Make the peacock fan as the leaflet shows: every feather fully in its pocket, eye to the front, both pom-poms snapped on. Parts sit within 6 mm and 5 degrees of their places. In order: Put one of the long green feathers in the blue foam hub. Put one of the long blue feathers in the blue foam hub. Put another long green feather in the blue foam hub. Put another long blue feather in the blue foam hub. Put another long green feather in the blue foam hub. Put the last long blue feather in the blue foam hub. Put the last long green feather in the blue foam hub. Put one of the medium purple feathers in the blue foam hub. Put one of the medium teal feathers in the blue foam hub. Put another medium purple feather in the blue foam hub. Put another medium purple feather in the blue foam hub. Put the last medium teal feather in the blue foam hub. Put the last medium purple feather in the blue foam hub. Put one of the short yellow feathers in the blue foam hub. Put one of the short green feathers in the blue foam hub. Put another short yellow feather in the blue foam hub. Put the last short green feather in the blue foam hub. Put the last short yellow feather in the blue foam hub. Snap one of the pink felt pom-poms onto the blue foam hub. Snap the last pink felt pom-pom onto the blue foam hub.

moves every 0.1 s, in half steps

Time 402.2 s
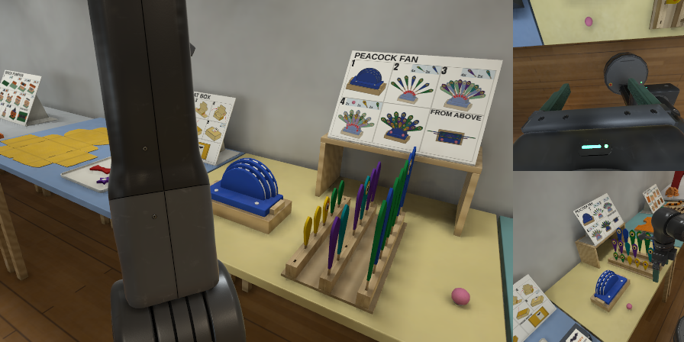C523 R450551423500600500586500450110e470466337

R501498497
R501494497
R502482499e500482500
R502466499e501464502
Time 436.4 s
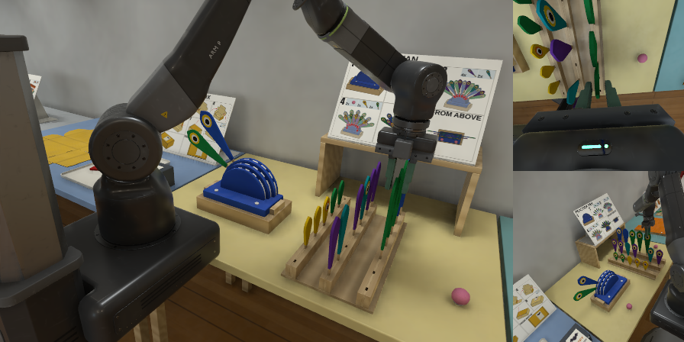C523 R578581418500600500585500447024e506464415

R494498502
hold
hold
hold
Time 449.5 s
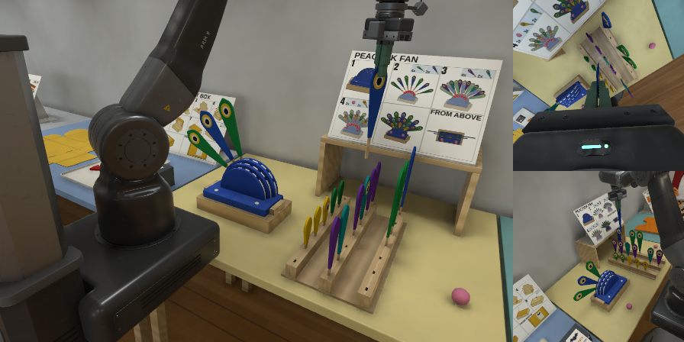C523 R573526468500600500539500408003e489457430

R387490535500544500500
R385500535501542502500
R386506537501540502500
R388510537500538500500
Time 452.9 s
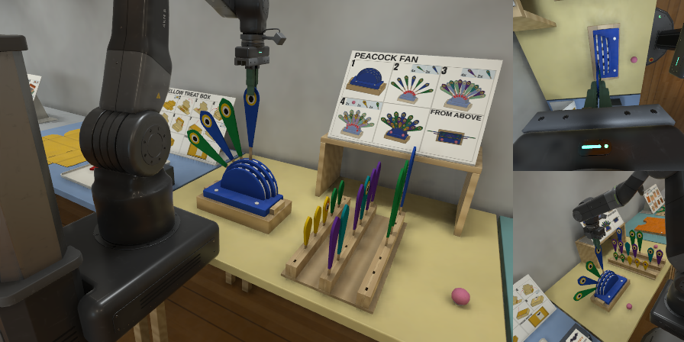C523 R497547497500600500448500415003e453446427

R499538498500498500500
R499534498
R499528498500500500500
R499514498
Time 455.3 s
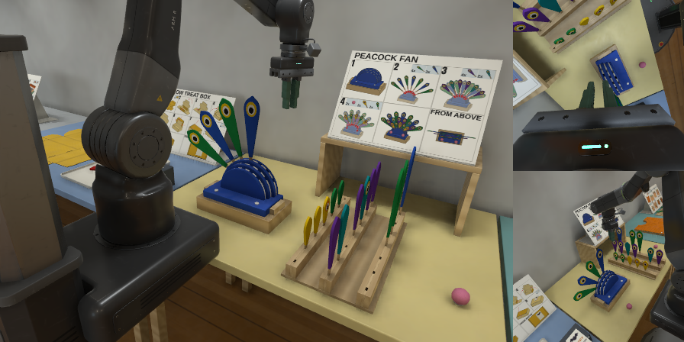C523 R525551477500600500414500450015e464447425

R591528430500548500500
R592528432499548498500
R591528430499548498500
R591526430499548498500
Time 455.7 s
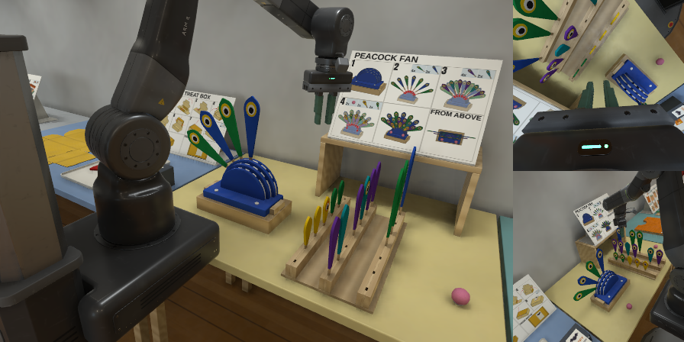C523 R546557462500600500401500484024e476450426

R591524430499548498500
R593524429499548498500
R591524428499548498500
R589526430499548498500
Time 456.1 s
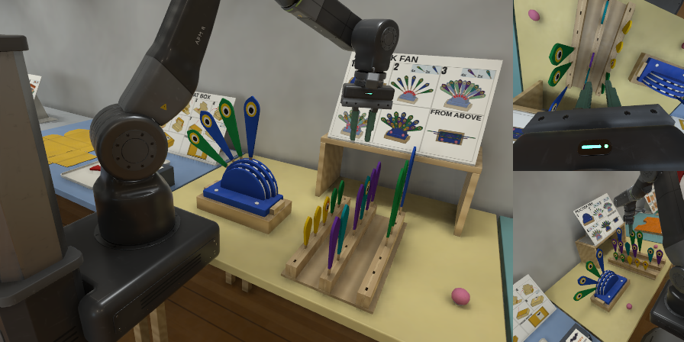C523 R566563447500600500402500520024e491456424

R588528431499546498500
R577532438500540500500
R562534449500532500500
R542538466499520498500
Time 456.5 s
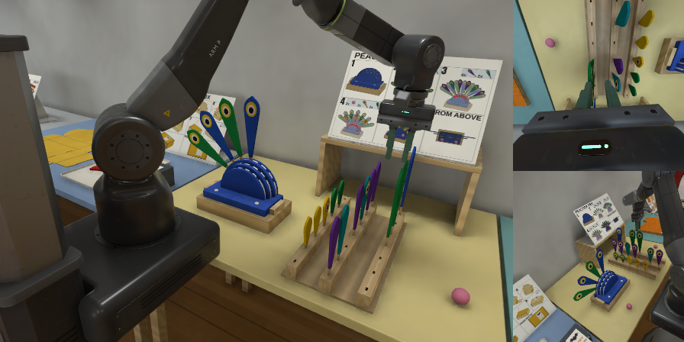C523 R584570434499600500413499549024e505465421

R518542484499510498500
R503542497
R497538499499500498500
R497524499
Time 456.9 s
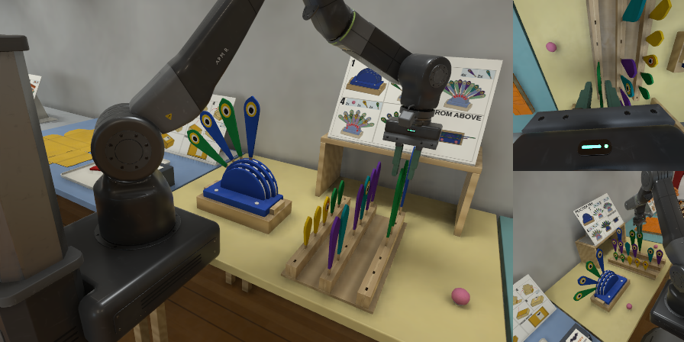C523 R587580432500600500415500553024e510469422

R496510499
hold
R498498501
hold
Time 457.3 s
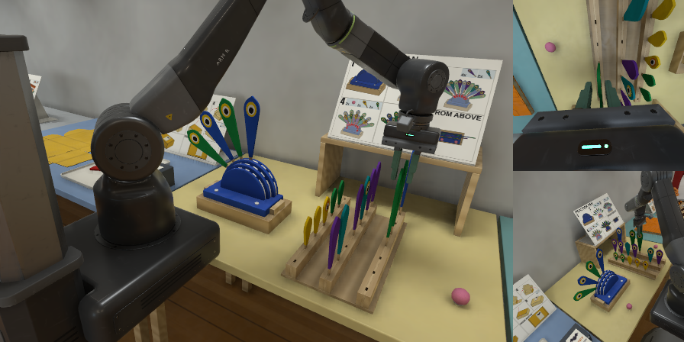C523 R587581432500600500415500553024e511470422

R496498501
R494498502
R494498502500500500476
hold
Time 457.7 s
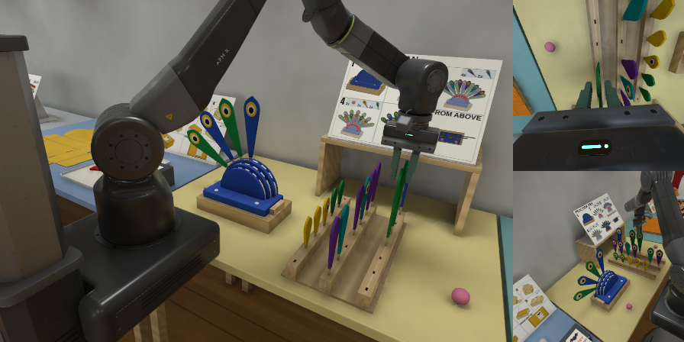C523 R586581432500600500415500552024e511470422

hold
hold
hold
hold
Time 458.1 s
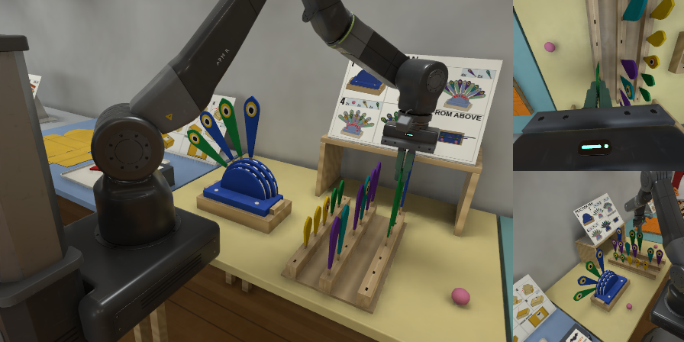C523 R586581432500600500415500552003e511470422

R497484499
R497462499
R496440499
R495428497
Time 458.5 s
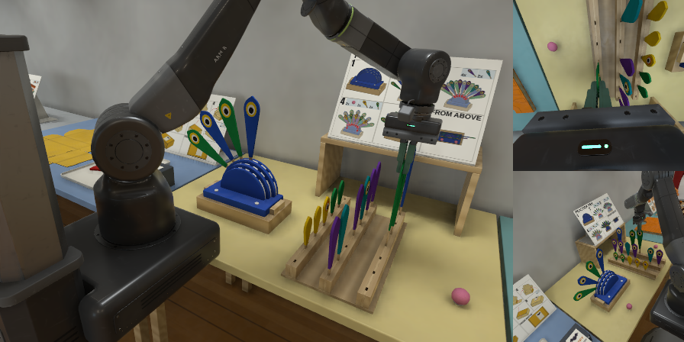C523 R586574432500600500415500552003e508467421

R481420493500492500500
R456414486501478502500
R428418485503462503500
R409432489506448506500
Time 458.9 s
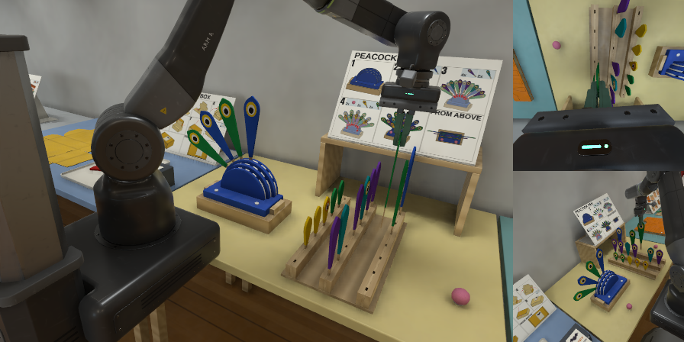C523 R578557430499600501408499538003e496457417

R399446504509440510500
R396456524510438512500
R399464546512440511500
R406468569514442510500
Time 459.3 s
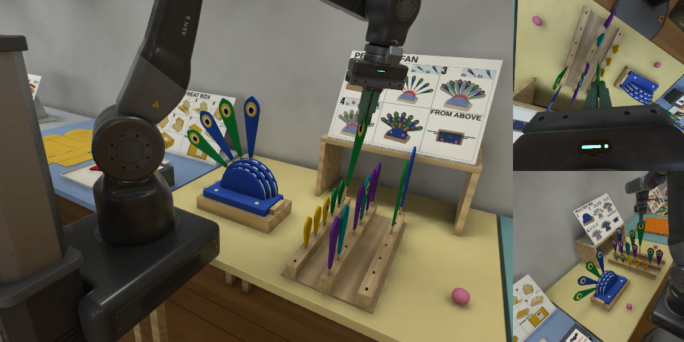C523 R556547434491599506401491494003e479449413

R417472584515444508500
R426476592515446508500
R432478598517448507500
R438480603516448505500
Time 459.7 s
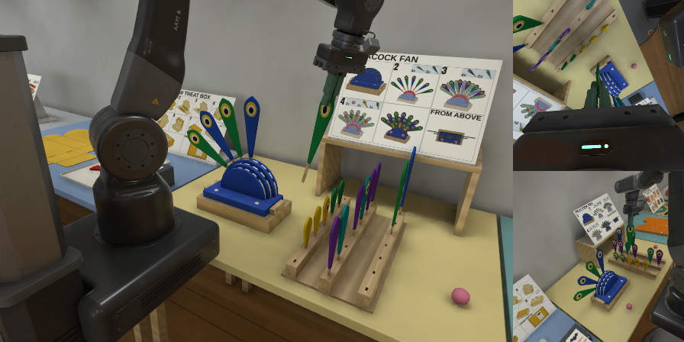C523 R540541453482598511412489454003e471447416

R440484604518448505500
R440488602520446504500
R444496591520450504500
R450506574518460503500
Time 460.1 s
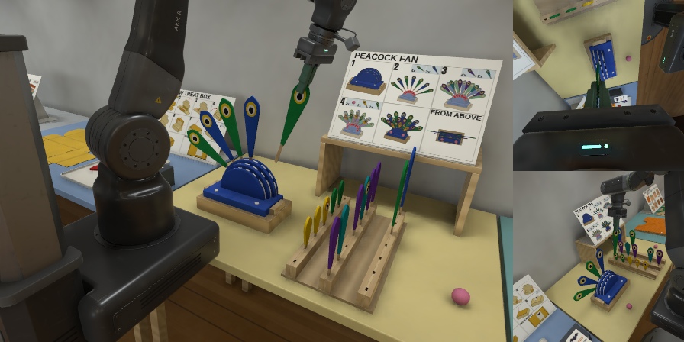C523 R527539474474595515437495423003e469447421

R460518552513472502500
R473524529509486501500
R487520512
R494510502
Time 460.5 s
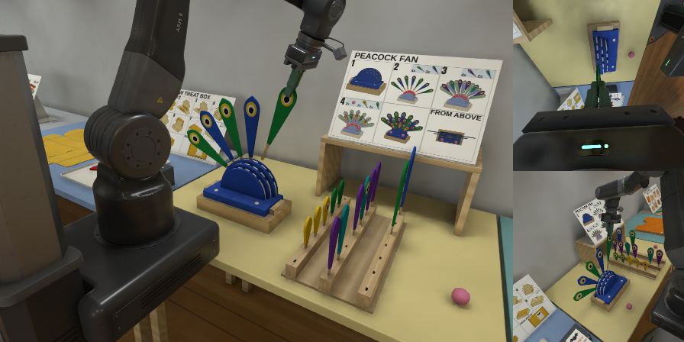C523 R521543482471594518447500415003e469448424

hold
hold
R500498500499498498500
hold
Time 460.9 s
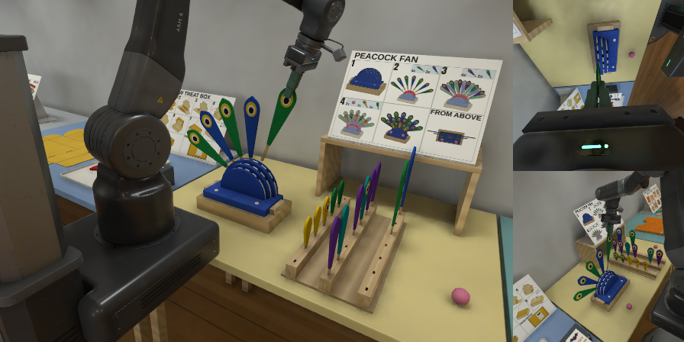C523 R521543482471594518448500415003e469448424

R497498499500500500500
R496502499
R492508502503498501500
R491514505
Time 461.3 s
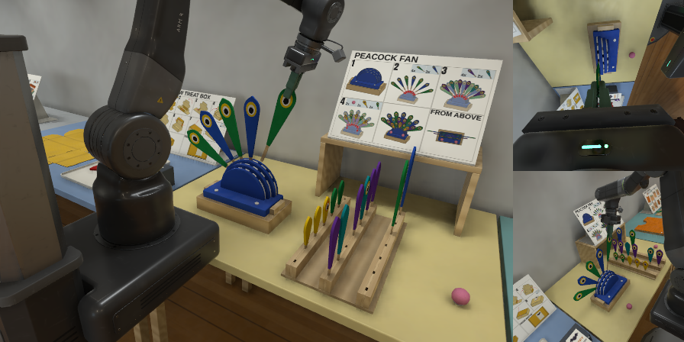C523 R521544483471594518448500414003e469448425

R490518503
R490524503
R489528504
R487532506
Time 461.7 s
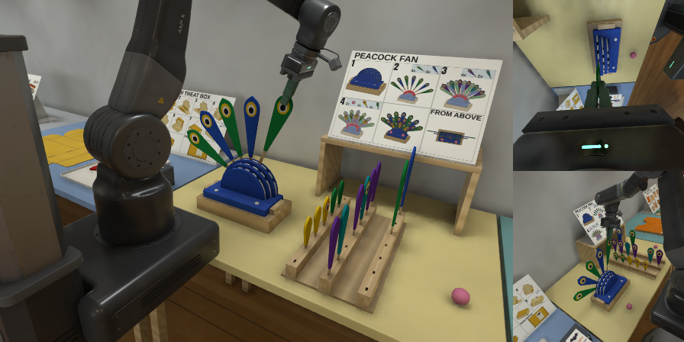C523 R519550484470594518448501414003e470449426

R485536507
R487536506
R489530504
R492520502
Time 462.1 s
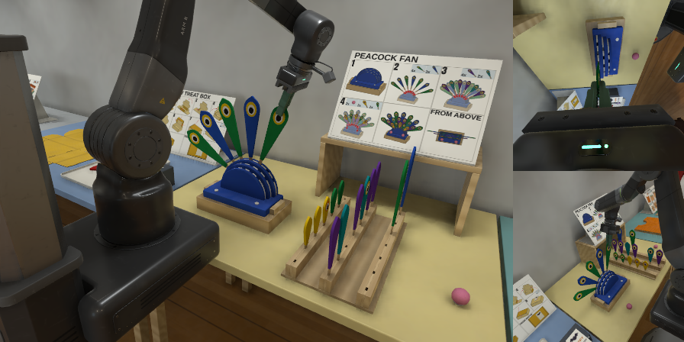C523 R517557485470594518448500414003e471450429

R496508501
hold
hold
R497500499500500500512
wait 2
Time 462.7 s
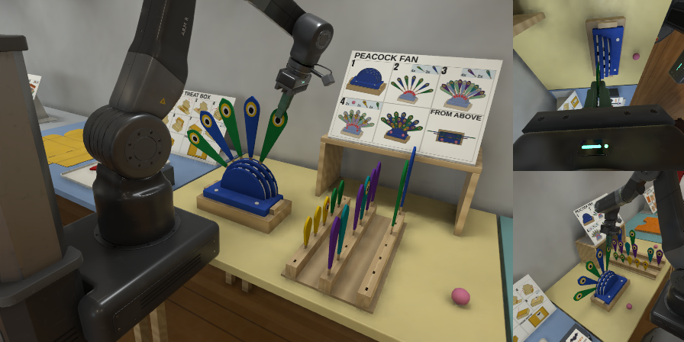C523 R517558485470594519448501414003e472450430

hold
hold
hold
R501488496
R506470492
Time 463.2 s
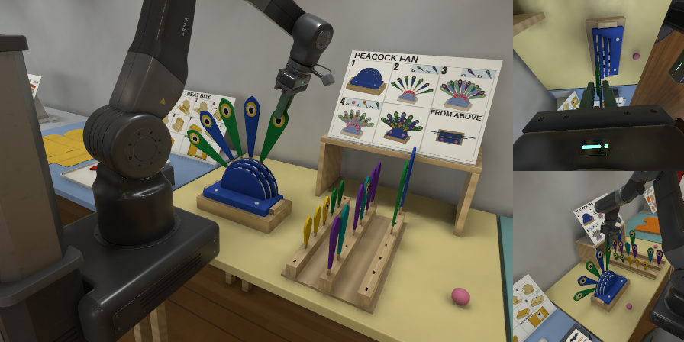C523 R517558485470594518448500414015e471450429

R518458490498502501500
R532460488496508499500
R554476485492520500500
R579494484485536500500
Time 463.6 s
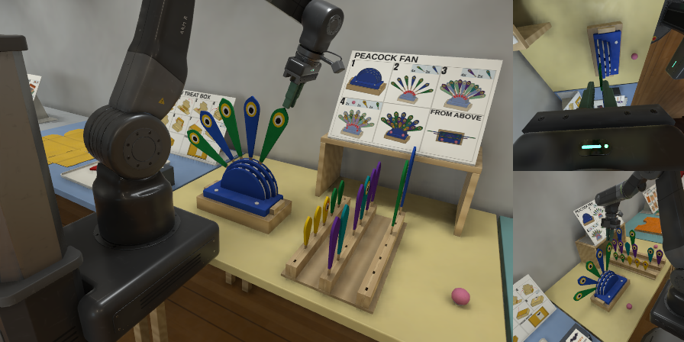C523 R524550483471594518442498418015e473450428

R598508484480546498500
R607518486480550498500
R608522485482552497500
R608524485482552495500
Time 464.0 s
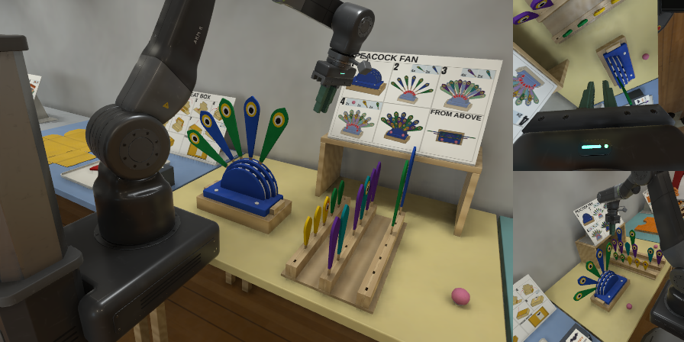C523 R547553480478597513417488446015e486457433

R607524486484552495509
R607526486486554494500
R608526483485554492500
R608524485485554492500
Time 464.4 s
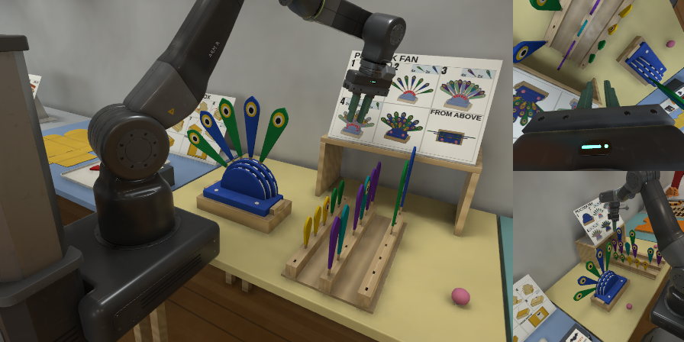C523 R571559477486599508402487484024e500467437

R608524485487554491500
R608524485489554491500
R607526486491554490500
R600528486491554490500
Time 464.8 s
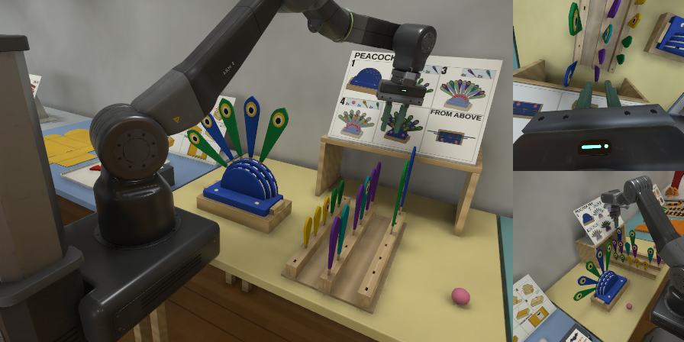C523 R595565474493600504404493525024e515482441

R588532487493548490500
R570536491495536491500
R544540493496522493500
R518544497499510496500
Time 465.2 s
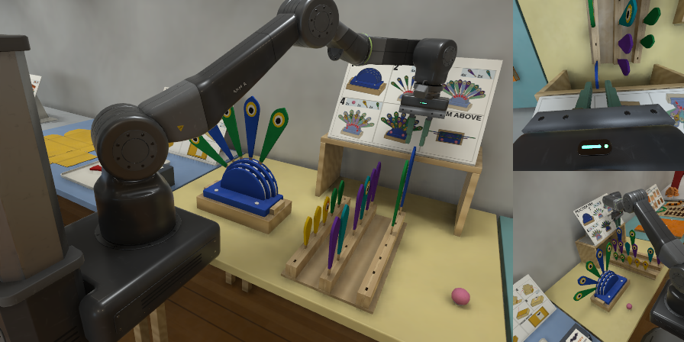C523 R611573472499600500414499551024e525497443

R503540501
R498534501
R496524501
hold
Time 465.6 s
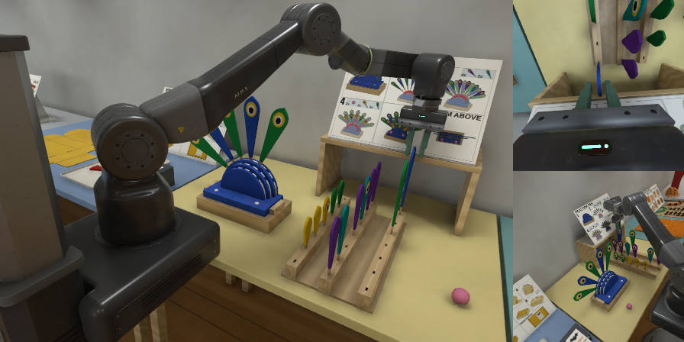C523 R612581472500600500415500552024e526500444

hold
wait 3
R496498499
hold
R496496499
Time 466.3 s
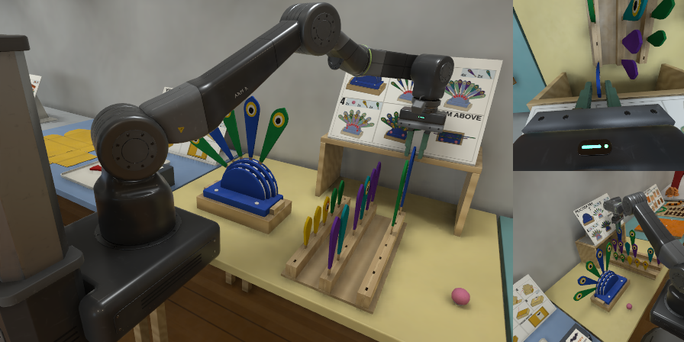C523 R611581472500600500415500552024e526500444

hold
hold
R498498501500500500476
hold
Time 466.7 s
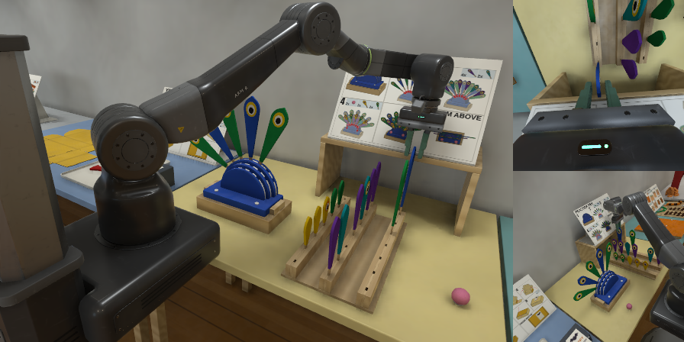C523 R611581472500600500415500552024e526500444

hold
hold
hold
hold
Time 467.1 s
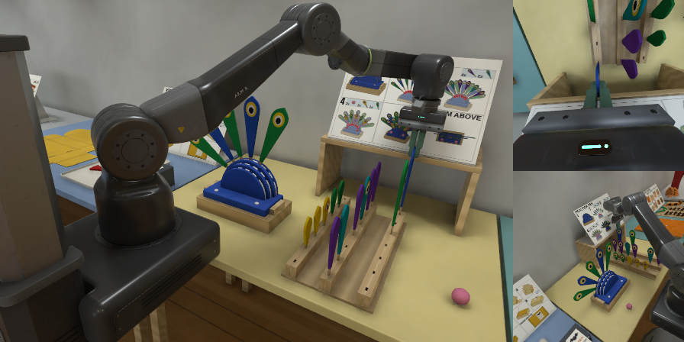C523 R611581473500600500415500552003e526500444

R496494499
R496474499
R497452499
R497434497
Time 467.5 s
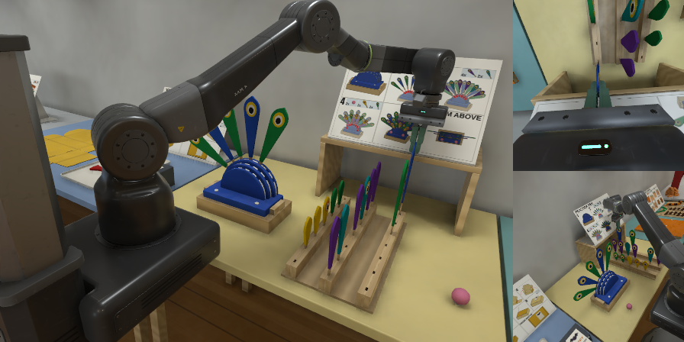C523 R611576473500600500415500552003e525498443

R494424495500498500500
R488410483498490501500
R480404469498480501500
R471400459501468502500
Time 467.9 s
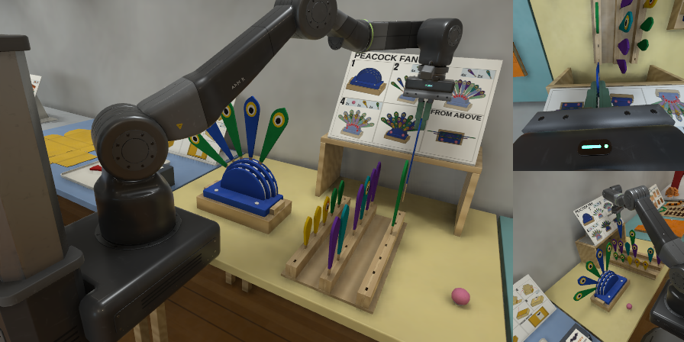C523 R610558469500600500411500546003e521491440

R461402454503458503500
R448410453509452510500
R437418459514448517500
R428434470519446519500
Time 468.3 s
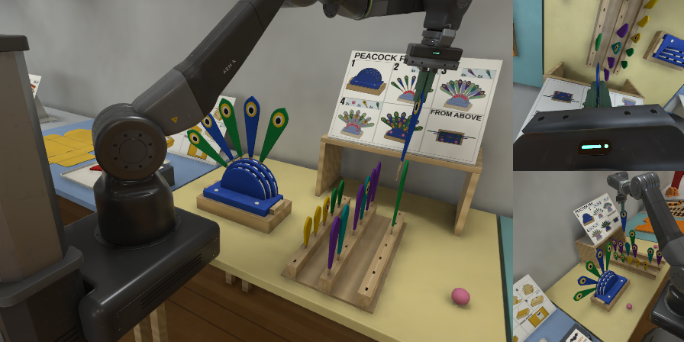C523 R599538459493600505401492512003e514477432

R419454483521446521500
R413476496525448520500
R408496506527448519500
R404516515528448516500
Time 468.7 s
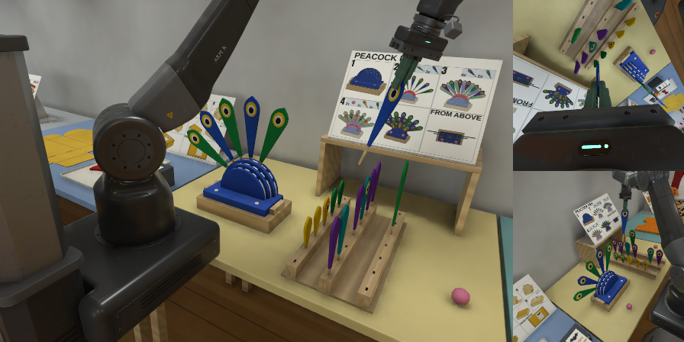C523 R582532458475595516407480470003e506467426

R403532524532448515500
R402544528535450512500
R404552530537452512500
R408556528537454512500
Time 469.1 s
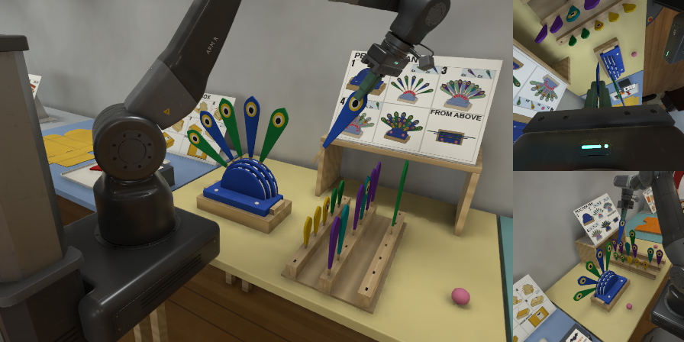C523 R561542463458587526427485433003e500462424

R416558526536458510500
R429556522531470505500
R441548518520480504500
R458536513511490503500
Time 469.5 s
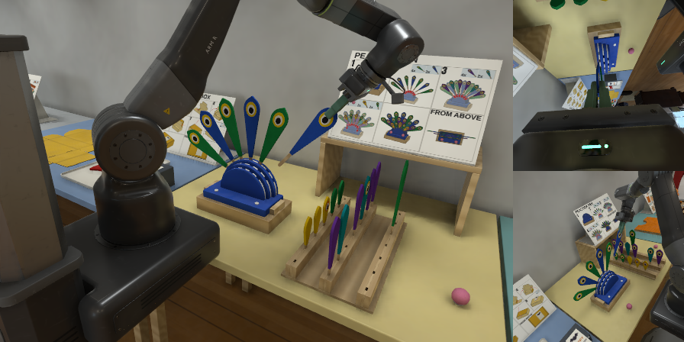C523 R546554468446578533446499416003e499462425

R474526510504496501500
R487512504
hold
hold
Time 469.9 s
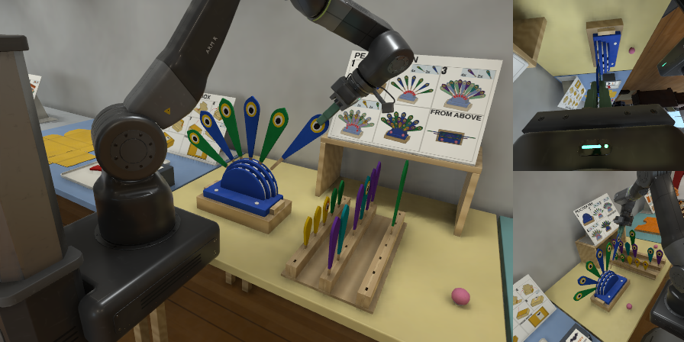C523 R542557469445577534448500415003e499462426

R492504502501500502500
R487510504
R485514507503500501500
R483514507
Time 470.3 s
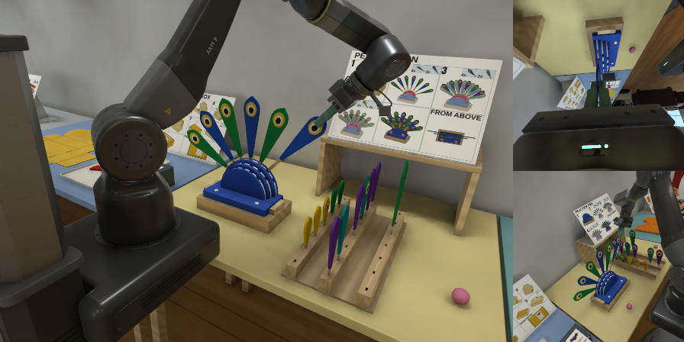C523 R541559470444576534448500415003e499462427

R481518508
R478524511
R475528514
R475530514
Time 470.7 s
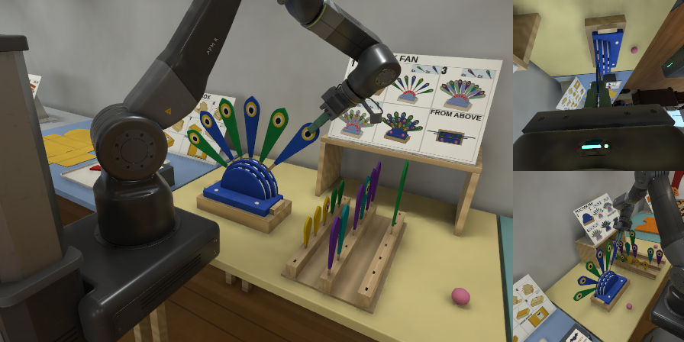C523 R537565473444576534448500415003e499463429

R476526512
R480522508
hold
R494502502
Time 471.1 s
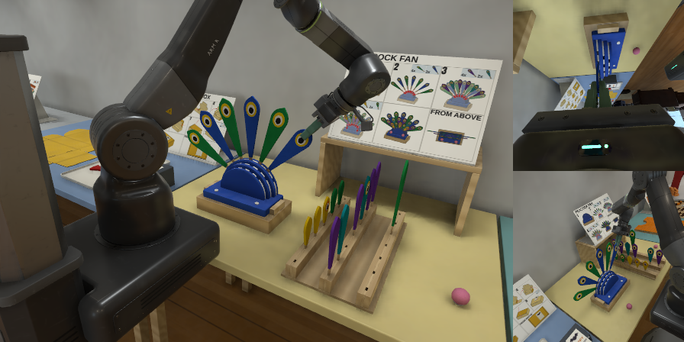C523 R533569475444576534448500415003e499464431

hold
hold
R496500499500502500512
hold
hold
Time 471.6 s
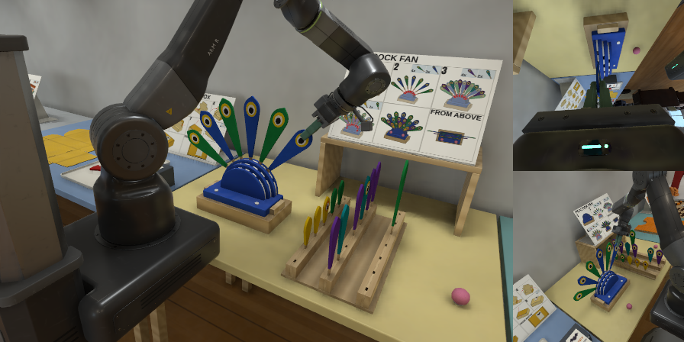C523 R533570475444576535447500415015e499464431

hold
R505488494
R517470486
R533462479494506500500
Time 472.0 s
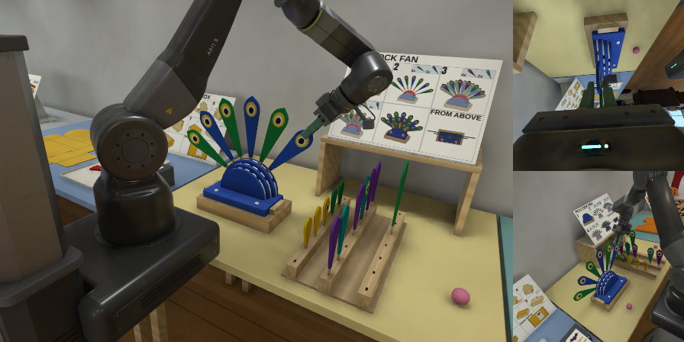C523 R535567474445576535447500415015e499463430

R552464471481516500500
R561476468468528499500
R565490467460538498500
R567500467457544497500
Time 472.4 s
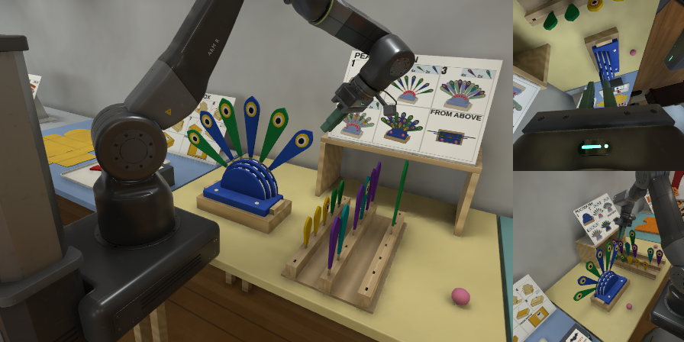C523 R548562467451583528432484429015e501464428

R567506467458546494500
R568508464458548492509
R570510464460548492500
R570510464463550488500
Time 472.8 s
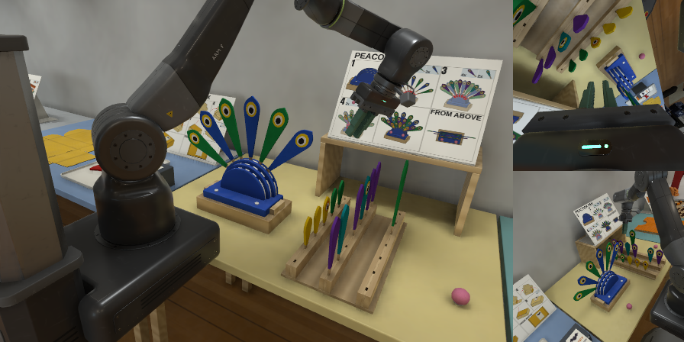C523 R564564460463592516411470465015e505468428

R570510464464550486500
R568506462466552483500
R566508463469552482500
R565510465471552482500
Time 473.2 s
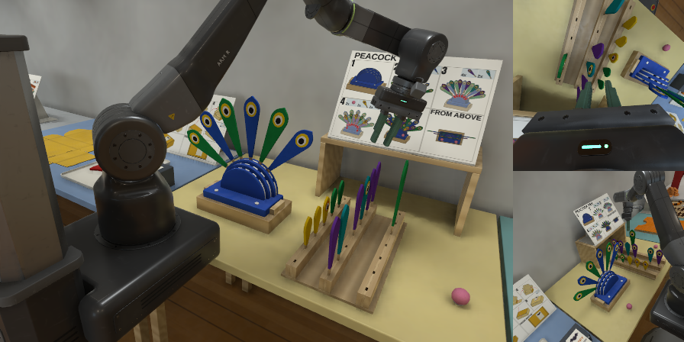C523 R580566452478597503403477509024e510472429

R561512468473552479500
R552518473477550480500
R543524478481544481500
R531534484487530485500
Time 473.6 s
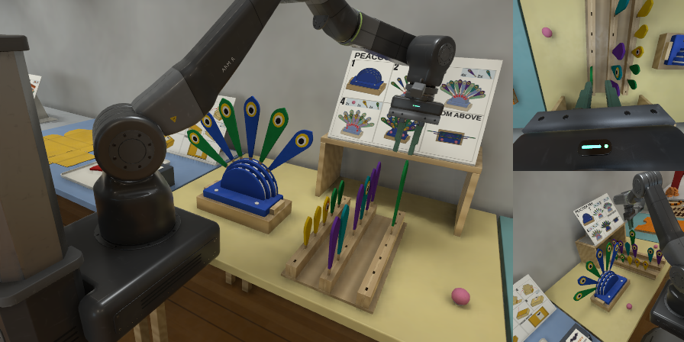C523 R592570446490599492412495547024e514477431

R512544492493514492500
R501546496
R497538499
R498524501499500498500
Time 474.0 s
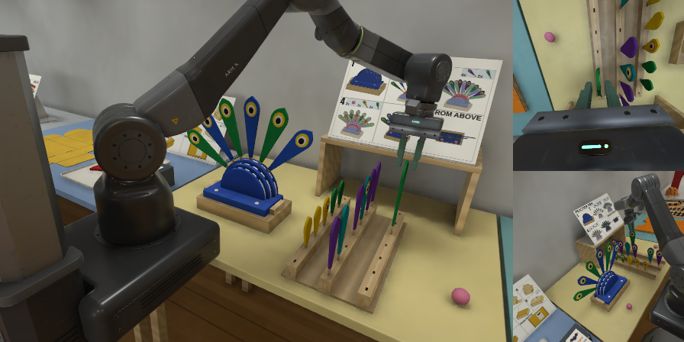C523 R595579445493599490415500552024e517480432

hold
R496500499
hold
R497498499
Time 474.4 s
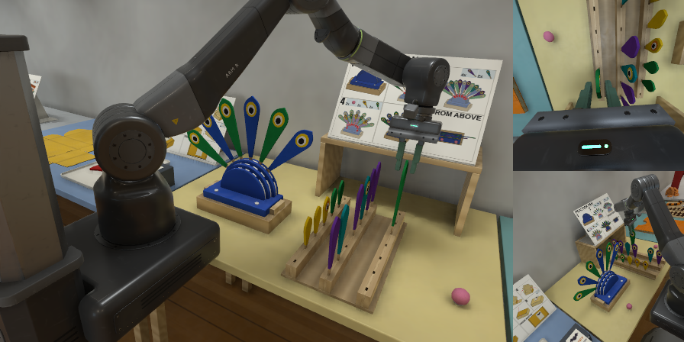C523 R594581445494599489415500552024e518481432

R497498499500500500476
R497498499
hold
hold
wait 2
